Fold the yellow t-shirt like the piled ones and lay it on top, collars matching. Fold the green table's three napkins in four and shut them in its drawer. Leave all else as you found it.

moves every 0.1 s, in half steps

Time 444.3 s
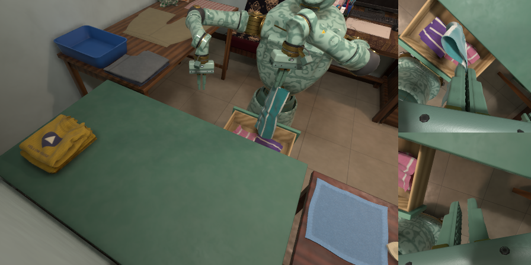C550 R506659459505597474400505497010e497610544 L577621418493599488400493499002e648596422

L507510526503526496500e507500496
L508510523503526496500e507500496
L508512523502526495500e505502497
L507514521502528495500
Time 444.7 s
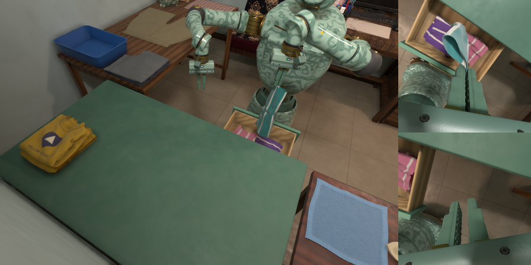C550 R506660458505597474400505497010e497610544 L579624423494599490402496519002e649596421

L506514519503526496500
L505516518503526496500
L504520516503526496500e503508496
L502522512502526495500e499508498
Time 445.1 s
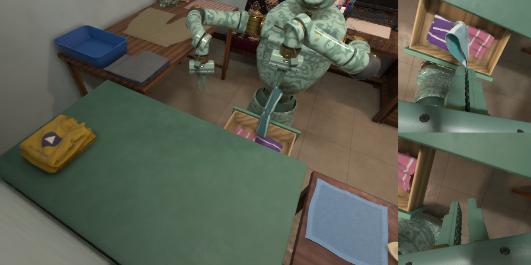C550 R506660458505597474400505497010e497610544 L579628426495600493407498537002e649598420

L501524506502524495500e496516497
L500536504501516497500
L499548503
L499560503
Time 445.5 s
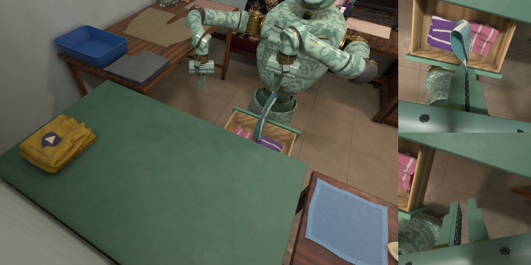C550 R506660458505597474400505497010e497610544 L579635427497600494412500548002e649604419

L499564503
L498542501
L500514500
L501500502
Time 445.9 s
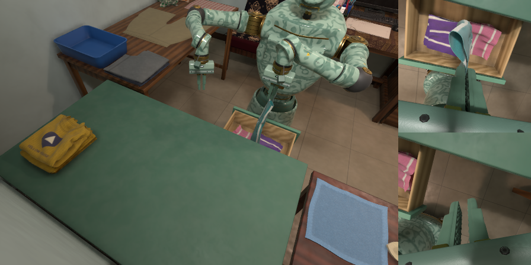C550 R506660458505597474400505497010e497610544 L579644427497600494412500548002e649611418

hold
hold
hold
hold
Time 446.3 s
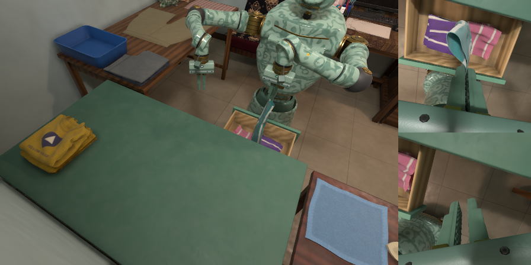C550 R506660458505597474400505497010e497610544 L579645427497600494412500548002e649611418

hold
hold
hold
hold
